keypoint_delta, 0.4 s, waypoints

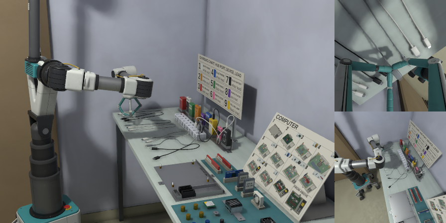R -213 779 2203, 0 100 0, -79 0 -61, 3, tips 0 -2 165, 11 5 167, -9 4 167. Base. Camera 796, 0 31 95, 100 -1 0

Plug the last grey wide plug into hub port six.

R528459488523497502530501509t500501499i495498498m506498498
